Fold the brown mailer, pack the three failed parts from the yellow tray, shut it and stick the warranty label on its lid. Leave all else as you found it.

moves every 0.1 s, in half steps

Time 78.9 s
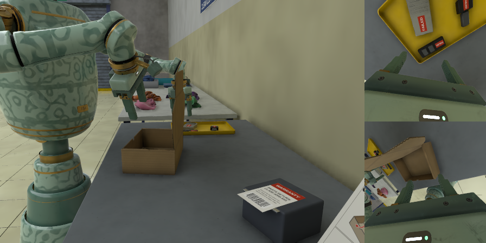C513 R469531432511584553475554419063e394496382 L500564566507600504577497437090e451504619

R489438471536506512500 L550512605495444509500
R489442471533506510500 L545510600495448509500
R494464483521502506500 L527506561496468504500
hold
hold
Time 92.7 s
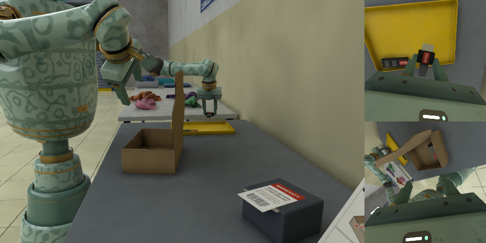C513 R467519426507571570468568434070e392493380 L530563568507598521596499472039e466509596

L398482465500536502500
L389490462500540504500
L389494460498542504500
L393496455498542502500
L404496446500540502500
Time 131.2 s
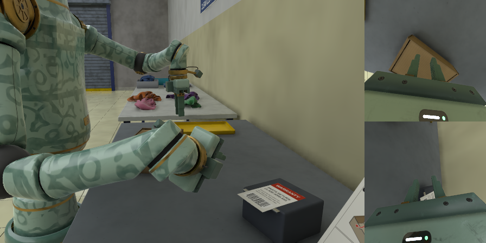C513 R517555388547543577547414519032e422545358 L497549492504600501529500404027e455504551

hold
hold
hold
hold
R519502456505498485500
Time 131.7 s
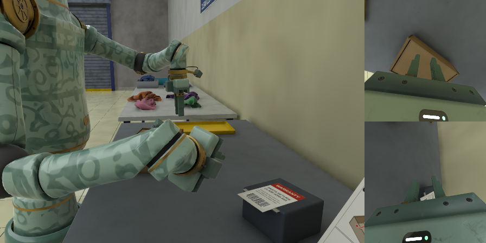C513 R517555388547543577547414519032e422545358 L497549492504600501529500404027e455504551

R540506408512496470500
R546508391514498464500
R541506400512498468500
R526500439507498479500
hold
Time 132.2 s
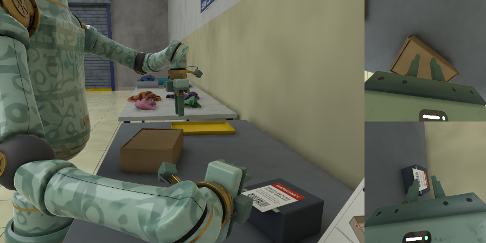C513 R527557364553521582522403511032e435539353 L497549492504600501529500404027e455504551

R501498498500502500500
hold
R500504500
R507524498
R515542499
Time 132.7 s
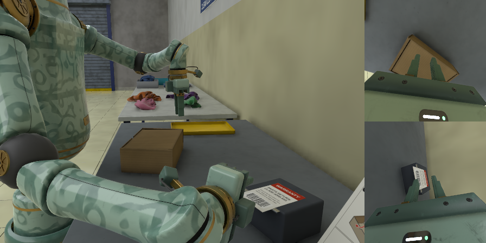C513 R528559364553521582522403510032e436539354 L497549492504600501529500404027e455504551

R520536509
R521524519
R519514525
R517508526
R509504518
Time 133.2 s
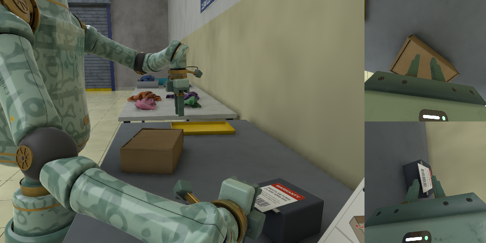C513 R533566369553521582522403510032e442537357 L497549492504600501529500404027e455504551

hold
R500498500
R501498498500502500468
hold
hold
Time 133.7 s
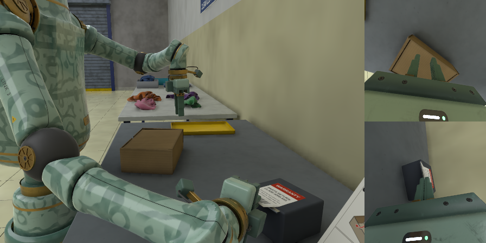C513 R534566370554521582522403510000e442538358 L497549492504600501529500404027e455504551

hold
hold
hold
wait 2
R498498499
hold
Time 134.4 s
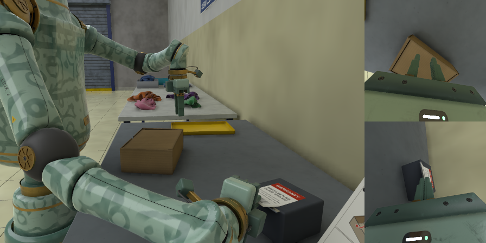C513 R534566370554521582522403510000e442538358 L497549492504600501529500404027e455504551

hold
hold
Re495496488
Re488492471
Re485488462
Re486486460
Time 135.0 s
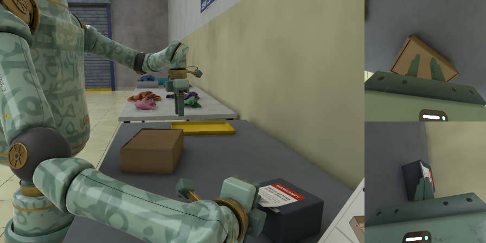C513 R534566370554521581522403510000e440536353 L497549492504600501529500404027e455504551

Re490482461
Re491480463
R496474494
R491442489
R484428493
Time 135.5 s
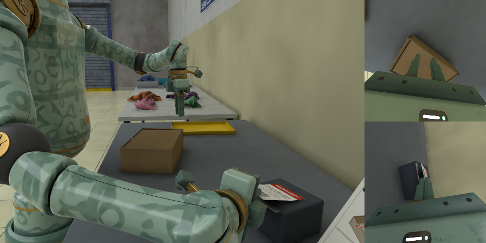C513 R533560369554521581522403510000e436532344 L497549492503600501529500404027e455504551

R479432508
R473448531501504498500
R466468554502506494500
R454484576502508494500
R448494590502510494500
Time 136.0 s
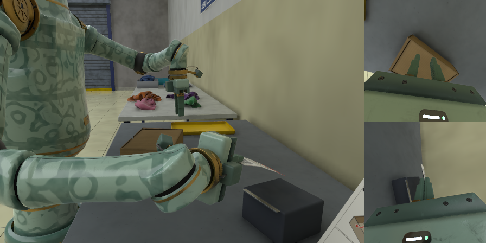C513 R525548379558520579520403510000e421535341 L497549492503600501529500404027e455504551

R446498596504510493500e429532530
R448500596504510493500
R448500596502510494500
R445498598502510494500
R446498596502510492500
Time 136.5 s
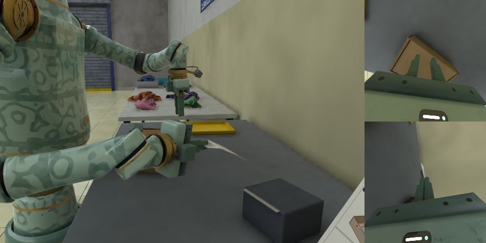C513 R510548406567515572516401506000e403543351 L497549492504600501529500404027e455504551

R446500596502510492500
R446500596502508494500e441524586
R446498596502508494500e436518601
R446498596502510494500e434508607
R446500594502510494500e435496603
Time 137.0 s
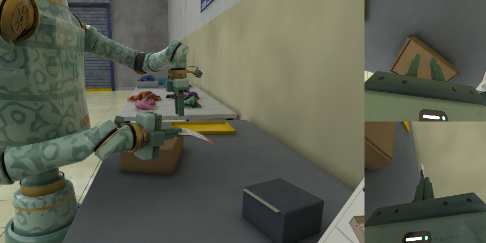C513 R495548432575509566510401502000e385548376 L497549492504600501529500404027e455504551

R464500566501506496500
R485498527
hold
hold
hold
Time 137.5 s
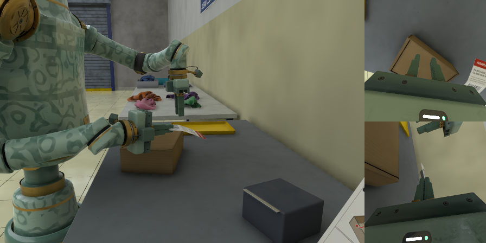C513 R491548441577508563509400501000e379547385 L497549492504600501529500404027e455504551

B499502498
B497508494
B495515490
B492522485
B490528481
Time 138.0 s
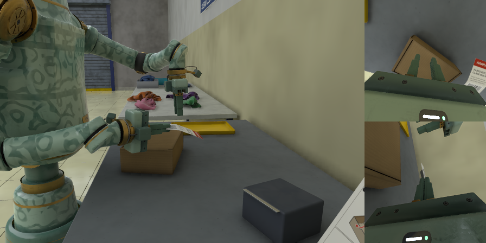C513 R488548443579508561509400501000e375547391 L496549494504600501526500403027e456504555

B488533477
B487537474
B486540471
B485543470
B485544470
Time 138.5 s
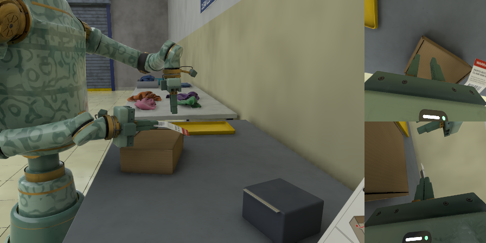C513 R478548454585508553509400500000e360547413 L491549504504600501516500401027e458504568

B485543470
R500500500500502500500 B485542470
B486540472
B488536475
B489531478
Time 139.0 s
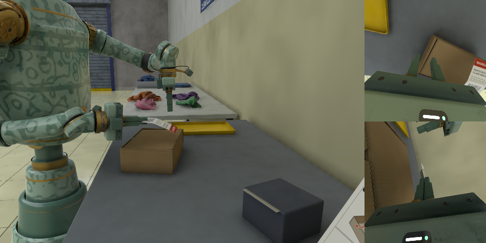C513 R469548466590508542509400499000e347547439 L487549514504600500505500400027e461504581

B490525482
B493519486
B496513491
B498506496
hold
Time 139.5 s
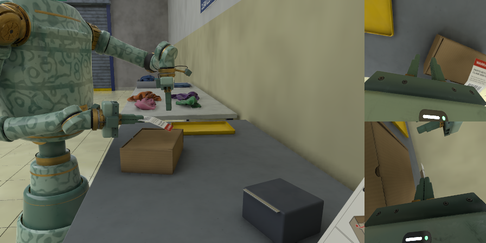C513 R466548471592508538509400499000e343547450 L487549519504600500500500400027e463504587

hold
hold
hold
R494518508 L499498466500502500500
R490536514 L500496432500506500500
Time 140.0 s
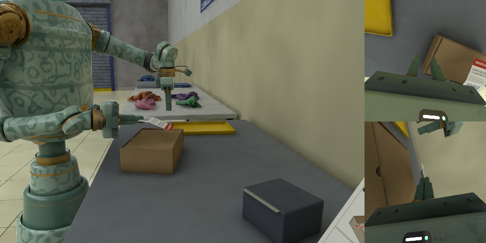C513 R465550472592508538509400499000e342547448 L486549516504600500500500400027e464504584

R492542508 L500494418500508500500
R494540504 L500494418500506500500
R496524502 L498494422500506500500e508502422
R498508500 L498494420500508498500
L498494420498506498500
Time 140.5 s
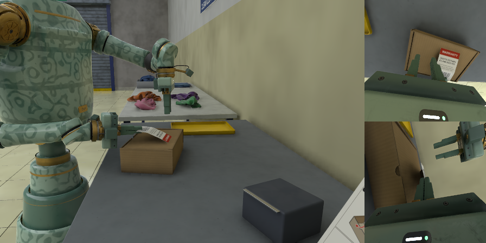C513 R464558473592508538509400499000e342547440 L486548493503600500493501400027e467503562

L500494422498506500500
L500498426498506500500
L500506430498506498500
L499528452500504498500
L501548476
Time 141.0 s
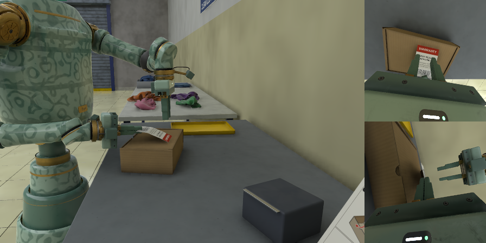C513 R464558473592508538509400499000e342547440 L486550474503600500488501401027e465502544

L500536492
L500512500e492516500
hold
hold
R498508502e505500472 L500516500
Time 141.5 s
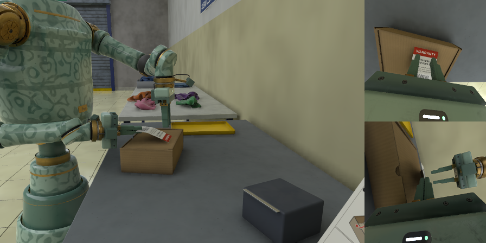C513 R464558473592508538509400499000e342547440 L486555474504600500488500401027e463506542

R496518502e509500448 L500532500498502500500
R494522500 L500536500
R492522500 L500534500
R494512500 L498530500
L498526500
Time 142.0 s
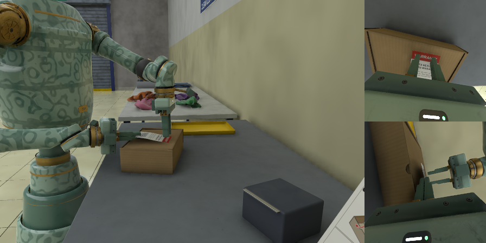C513 R463562473592508538509400499000e345546427 L486564473503600499487500401027e461511542

L500522500
R500500502500500500512 L500518500
R500498500 L500512500
R496498500
R486500494
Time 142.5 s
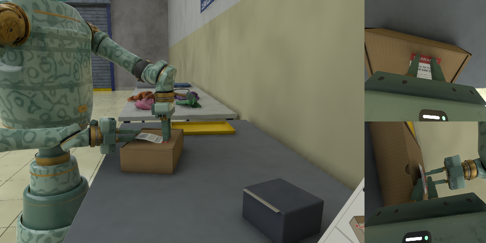C513 R462562473592508538509400499012e345546427 L486567473504600500487500401028e460512541

R472498487
R467496477500500500503
R469494465500500500511e486472438 L500508502
R475488445e492462424 L498496502
R482480429500500500510e503450406 L490486502
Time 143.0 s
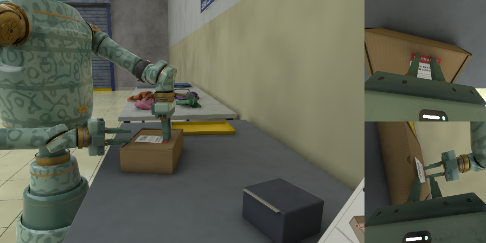C513 R455561465592508538509400499023e342539411 L486566474503600500487500401027e460512542

R486474422500498500500 L470486503
R488474418500496500512 L454498507
R494474412500492498500 L468514505
R498472410500490498512 L490522504
R502472408500488500500 L498516500
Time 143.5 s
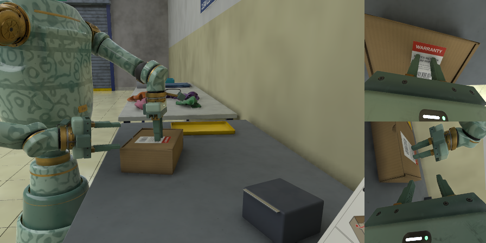C513 R452553442590507543508400499057e350516381 L479567474504600499487500401028e460514545

R503472406500486500513 L498510500
R505472404500486500500 L494498500
R502474412500488500500 L488486502
R499482448500492500500 L470486505
R500492484 L454496509
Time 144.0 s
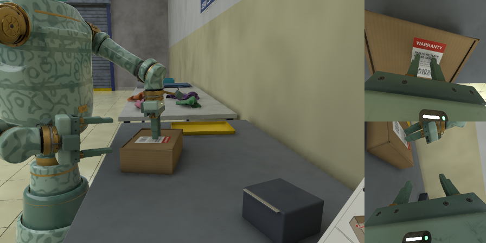C513 R453547419584508554509400501070e359492369 L476565475504600499487500401027e460514546

L466514505
L490522502
L498516500
L500510500
L498498500
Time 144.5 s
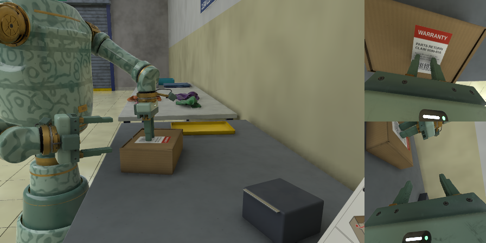C513 R453547419584507554508400501070e359492369 L472567475504600500487500401028e459515547

R500500500 L490486502
L470486505
L456498507
L466514505
L488522502
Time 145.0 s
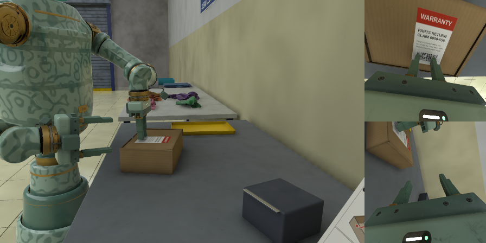C513 R453547419584507554508400501070e359492369 L465567476504600499487500401027e459516549

L500516500
L502508502
L502482504
L502454510500500500510e516480508
L503444528
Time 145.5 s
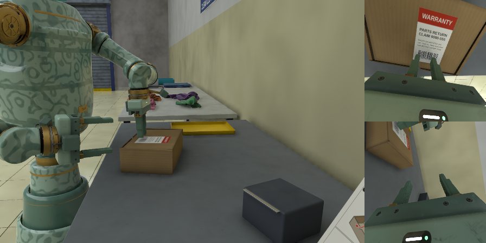C513 R453547419584508554509400500070e359492369 L465563477504600499487500401031e461514549

L505454548500500500517
L508464560
L510470568500500502511
L510472570e508482566
L510470570502500500510e504482564
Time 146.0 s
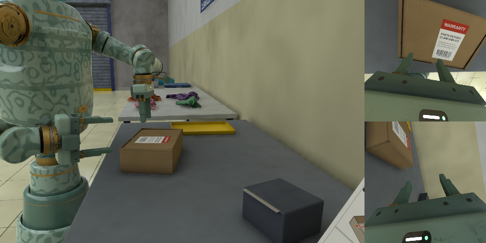C513 R453547419584507554509400500070e359492369 L467552493504600499487499401059e465508566

L508470570
L508474564
L505484540
hold
hold
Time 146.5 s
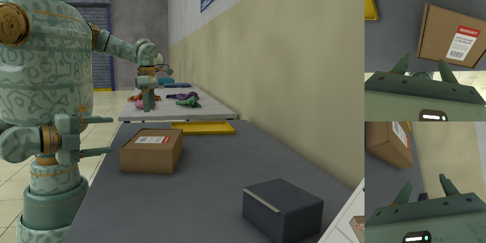C513 R453547419584508554509400501070e359492369 L468547506504600499487500401069e466503578

L500500500
hold
hold
hold
L502500502
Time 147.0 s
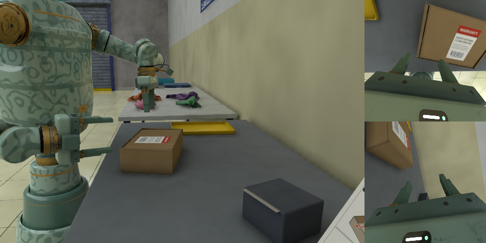C513 R453547419584507554509400501070e359492369 L468547506504600500487500401069e466503578

hold
hold
hold
L498498500
hold
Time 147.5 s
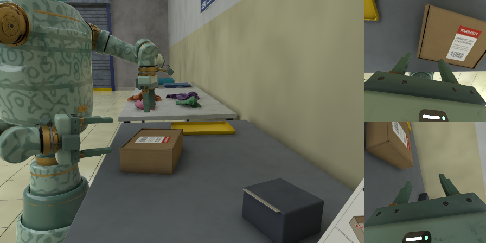C513 R453547419584507554509400501070e359492369 L469547506504600500487500401069e466503578

hold
hold
hold
hold
hold
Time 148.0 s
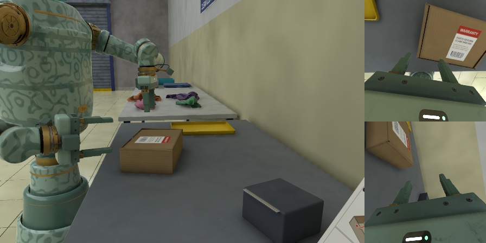C513 R453547419584508554509400501070e359492369 L469547506504600500487500401069e466503578

done
